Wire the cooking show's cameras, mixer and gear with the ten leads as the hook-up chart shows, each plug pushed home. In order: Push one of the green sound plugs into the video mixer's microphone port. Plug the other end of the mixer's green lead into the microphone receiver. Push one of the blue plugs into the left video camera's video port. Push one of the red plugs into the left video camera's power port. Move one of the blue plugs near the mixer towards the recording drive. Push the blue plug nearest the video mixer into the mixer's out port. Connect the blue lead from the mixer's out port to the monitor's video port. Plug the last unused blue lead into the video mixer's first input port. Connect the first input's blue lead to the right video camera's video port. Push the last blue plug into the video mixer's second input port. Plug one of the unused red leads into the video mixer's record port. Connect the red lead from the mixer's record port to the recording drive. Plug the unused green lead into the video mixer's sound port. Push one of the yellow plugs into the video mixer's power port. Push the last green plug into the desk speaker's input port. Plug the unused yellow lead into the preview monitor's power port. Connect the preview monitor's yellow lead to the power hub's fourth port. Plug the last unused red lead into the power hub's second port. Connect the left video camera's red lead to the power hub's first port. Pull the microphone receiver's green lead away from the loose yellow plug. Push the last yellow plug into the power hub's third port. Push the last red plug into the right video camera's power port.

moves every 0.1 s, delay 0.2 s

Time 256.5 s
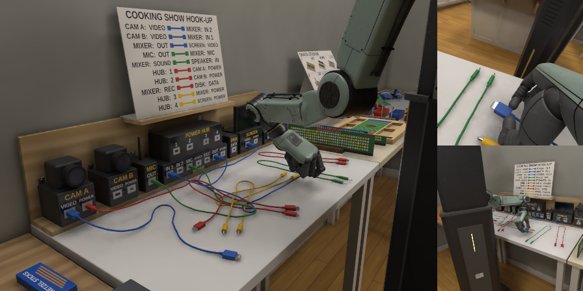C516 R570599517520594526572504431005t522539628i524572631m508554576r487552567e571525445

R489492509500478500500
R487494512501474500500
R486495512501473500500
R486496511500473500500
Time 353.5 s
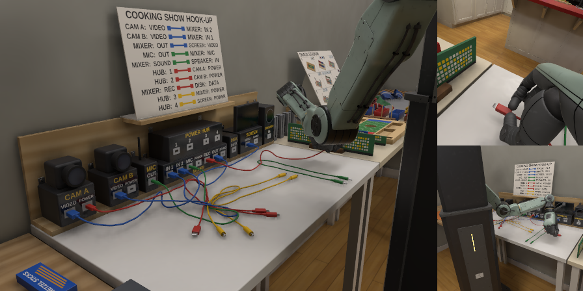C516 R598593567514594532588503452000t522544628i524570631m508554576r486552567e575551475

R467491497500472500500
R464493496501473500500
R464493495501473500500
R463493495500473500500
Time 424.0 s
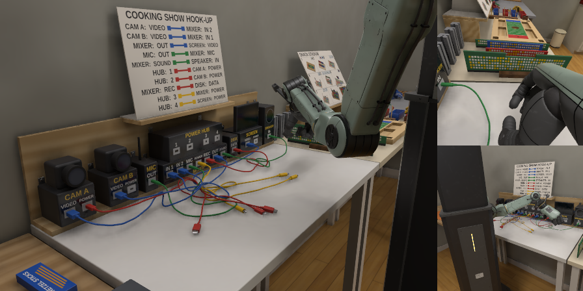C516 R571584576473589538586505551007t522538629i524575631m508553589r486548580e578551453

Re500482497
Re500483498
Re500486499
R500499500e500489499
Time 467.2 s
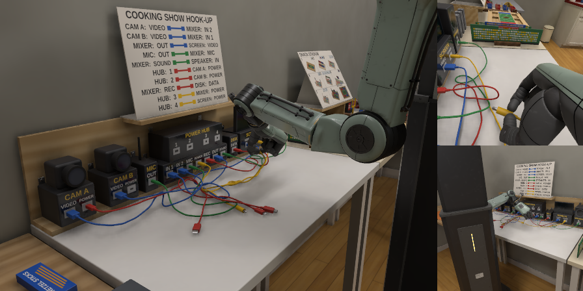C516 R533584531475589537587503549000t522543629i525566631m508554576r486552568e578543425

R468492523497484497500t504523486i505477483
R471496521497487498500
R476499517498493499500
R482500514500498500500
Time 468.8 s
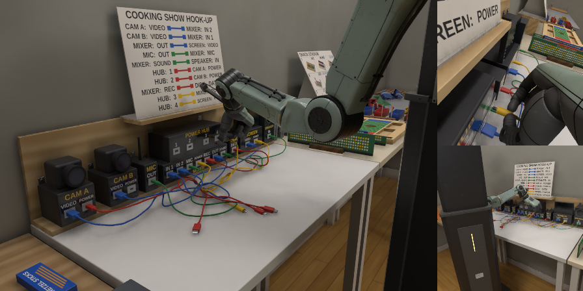C516 R509579548469593521563503577000t522542629i525566631m508554575r486552567e564538443

R496500503
R496499503
R497499502
Rt502513494i503486491m500500501
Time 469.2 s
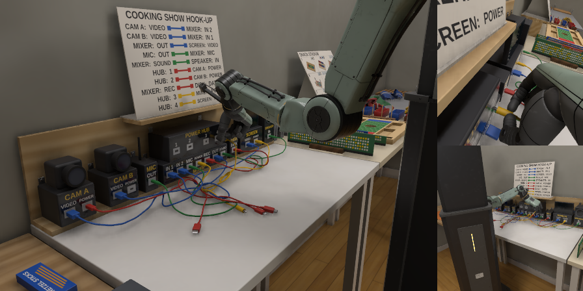C516 R507579549468592521562503578000t522542629i525566631m508554575r486552567e563537444

Rt503516492i504484489
Rt503518491i504482488
R498500501t504520489i505480486
Rt504523486i505477483
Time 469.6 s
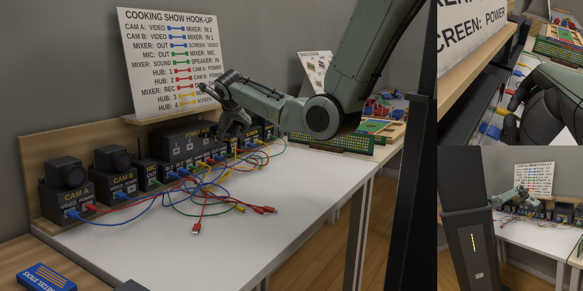C516 R507579549468592522562503578000t522542629i525566631m508554575r486552567e563537444

R497499502
R495499503
R493499504
R491498505500499501500
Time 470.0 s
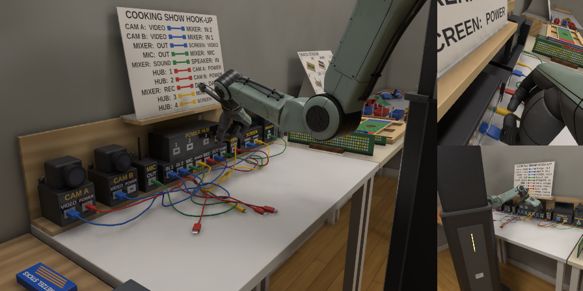C516 R507579549468592522562503578000t522543629i525566631m508554575r486552567e563537444

R491498505
R491498505
hold
hold
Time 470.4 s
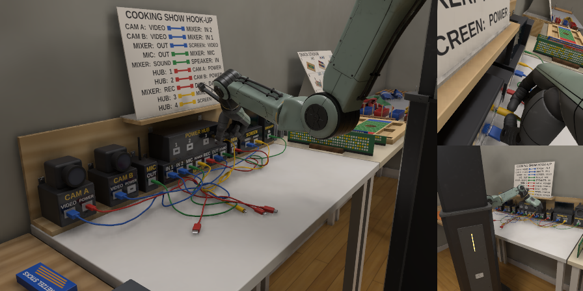C516 R506579550468592521562504579000t521543629i525566631m508554575r486552567e562537445

hold
hold
hold
Rt504518490i504482488
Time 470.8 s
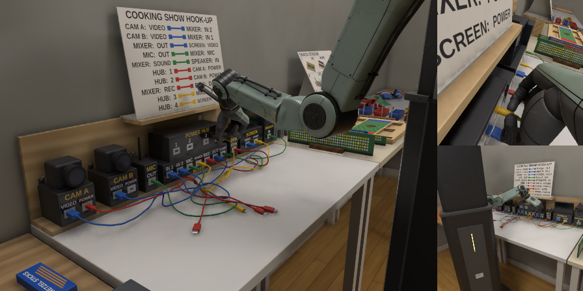C516 R505579551468592521562504579000t521543629i525566631m508554575r486552567e561536446

R496499501t501506497i501493497
R498499501t500499500i501500500
R499500500i500501500
R500500500t500499500
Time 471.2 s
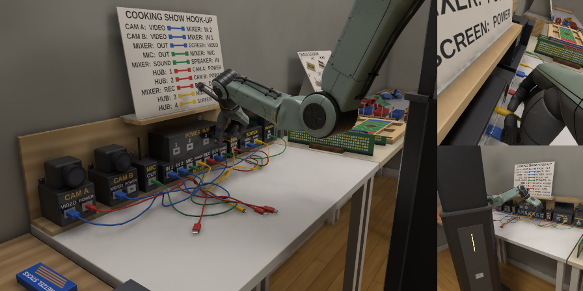C516 R505579551468592521562504579000t521543629i525566631m508554575r486552567e561536446

R501499499t501499500i500501500
R502495498t501497500i500503500
R505490496t501493500i499509499m500499504r500499504
R511486490500500499500t501494500m500499507r500497507
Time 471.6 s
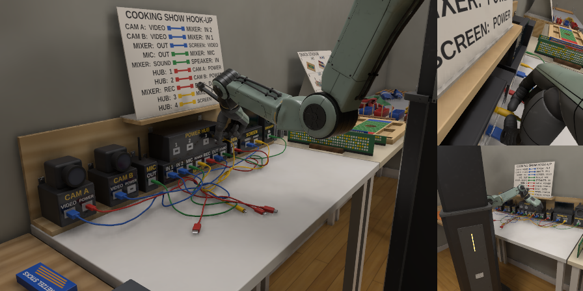C516 R505579551467592521561504579000t521541629i525568632m508554575r486552567e562537445

R518485484499499498500t501497500m500500507r500497509
R522489478497496496500t501501500m500500507r500498508
R524495472496493493500t500501500m500500507
R524498467495491491500r500500503
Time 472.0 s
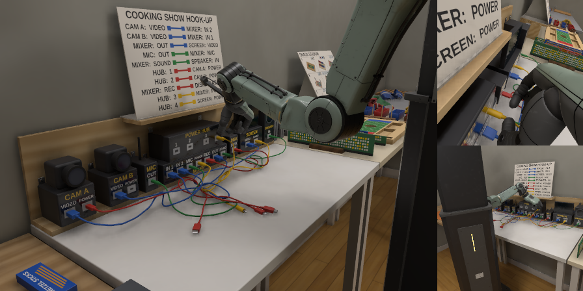C516 R510573546468593521561503579010t522535629i524576631m508553582r486549574e565538442

R523500467494491490500
R519501473495493491500m499500501
R513501481497494493500
R506501490m500500501
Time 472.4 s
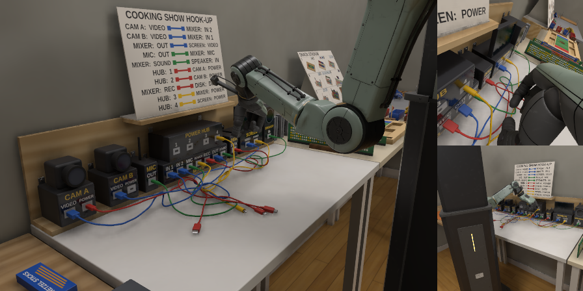C516 R521572532478597511551502586010t522536629i524577631m508553589r486548579e572541433

R502501497
Ri500499500
hold
hold
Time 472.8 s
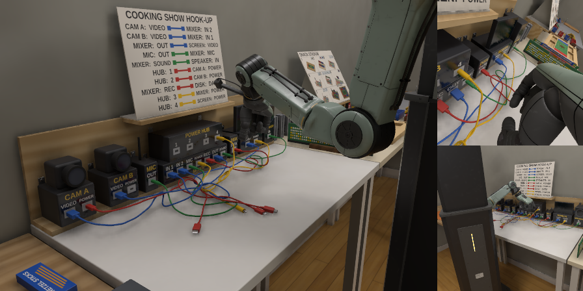C516 R525572527484598507547501588010t522536629i524577631m508553589r486548579e575542430

hold
R500501499e501494499
Re502488498
Re502485497
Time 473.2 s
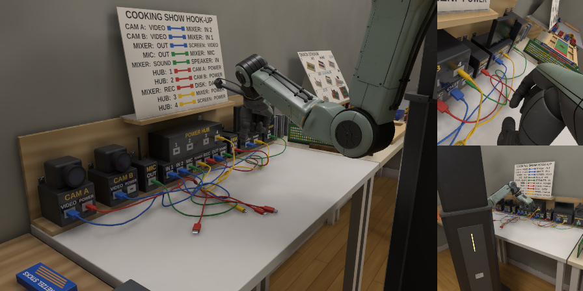C516 R525572527484598507547501588009t522536629i524576631m508553589r486548579e575542430

R500500500500500500500e502484497
Re502482497
Re502482497
Re502484497
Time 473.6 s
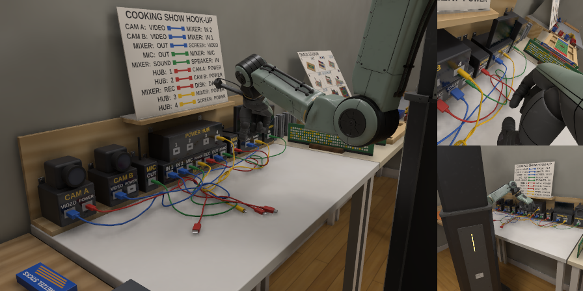C516 R524572527484598507547501588009t522536629i524576631m508553589r486548579e575536429

Re502486498
R500499500e501489499
Re501494499
hold
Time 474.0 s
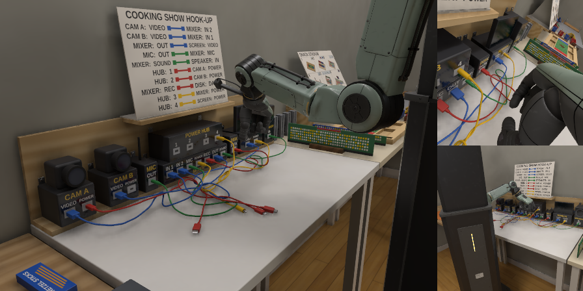C516 R524572527484598507547502588009t522536629i524576631m508553589r486548579e576529427

hold
R501502491497496494500t500499500i499501500
R502506481495491488500t500497500i499504500
R503511471493486482500
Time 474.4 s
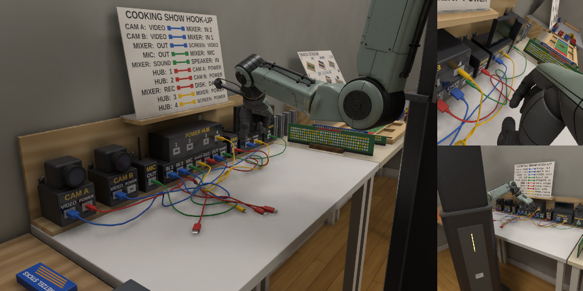C516 R525573526485599506546501589009t522536629i524576631m508553589r486548579e577527427

R503514463492483476500
R503515459493482474500
R503517458495482475500
R503518459496485479500
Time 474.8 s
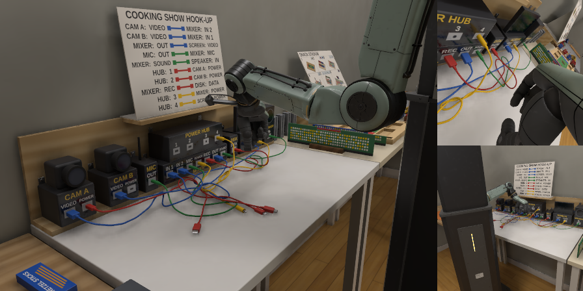C516 R527578512516599496526500597014t522533629i523580631m508553590r486548579e577528425

R503517459497488484500
R503517458499490488500
R502518458499491490500
R502519460499492491500
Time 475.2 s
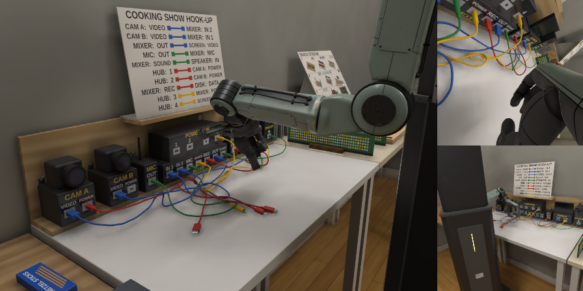C516 R530585493545589499503499600014t522533629i523580631m508553590r486548579e580528420

R503518462499494492500
R505517466499496495500
R506517470499498497500
R506514476
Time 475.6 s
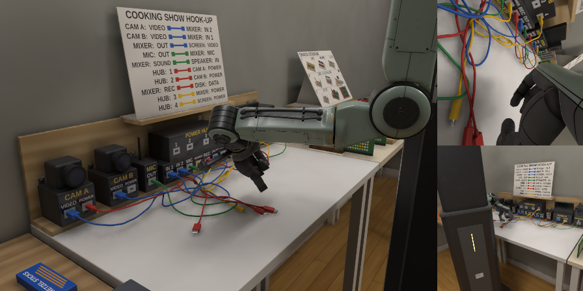C516 R531592476557582505492499600014t522533629i523580631m508553590r486548579e585528416

R504509484499501499500
R501505492
hold
hold
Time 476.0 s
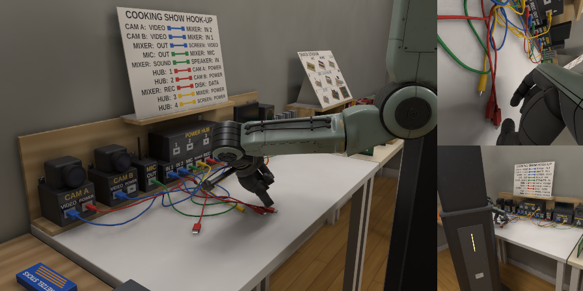C516 R534598467559580506490500600014t522533629i523580631m508553590r486548579e588528416

hold
R503503500500500501500
R507508500
R508512500
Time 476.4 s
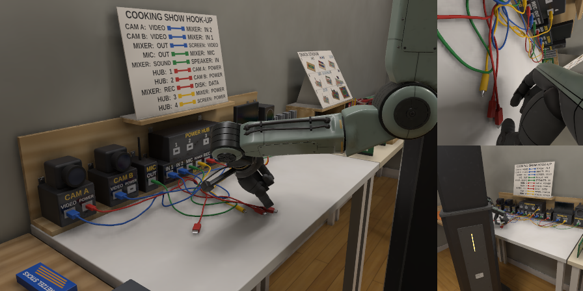C516 R533598467559581505491500600014t522533629i523580631m508553590r486548579e587528416

R507513500
R504510500
R501506500
hold
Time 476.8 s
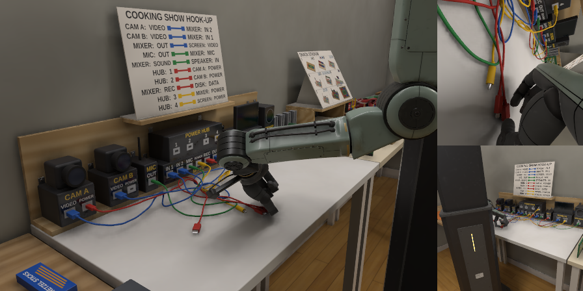C516 R537603467559581505491500600014t522533629i523580631m508553590r486548579e589528415

R500501500
hold
hold
Rt500502500i500498500
Rt500505500i501495500
